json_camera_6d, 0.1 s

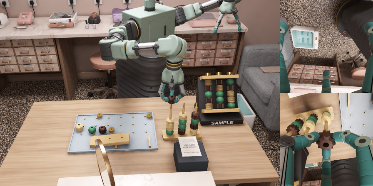R 136 22 1136, 2 84 55, -77 -34 54, 28, tips 0 -23 145, 19 11 145, -19 11 144. L 486 -375 1517, 2 84 54, -78 35 -52, 142, tips 0 82 147, 71 -41 147, -71 -41 147. Base. Camera 859, -2 -84 -54
{"right": {"position": [0.136, 0.022, 1.136], "rotation": [-0.638, 0.429, -0.640, -0.770, -0.338, 0.541], "gripper": 0.028, "thumb": [0.000, -0.023, 0.145], "index": [0.019, 0.011, 0.145], "middle": [-0.019, 0.011, 0.144]}, "left": {"position": [0.486, -0.375, 1.517], "rotation": [0.624, 0.417, -0.661, -0.781, 0.351, -0.516], "gripper": 0.142, "thumb": [0.000, 0.082, 0.147], "index": [0.071, -0.041, 0.147], "middle": [-0.071, -0.041, 0.147]}, "base": [0.000, 0.000, 0.000]}

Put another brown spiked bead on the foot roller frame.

{"right": {"position": [0.136, 0.043, 1.149], "rotation": [-0.639, 0.431, -0.637, -0.769, -0.337, 0.543], "gripper": 0.013, "thumb": [0.000, 0.002, 0.131], "index": [-0.013, -0.008, 0.121], "middle": [0.012, -0.008, 0.121]}, "left": {"position": [0.486, -0.376, 1.516], "rotation": [0.624, 0.416, -0.661, -0.781, 0.352, -0.516], "gripper": 0.142, "thumb": [0.000, 0.082, 0.147], "index": [0.071, -0.041, 0.147], "middle": [-0.071, -0.041, 0.147]}, "base": [0.000, 0.000, 0.000]}
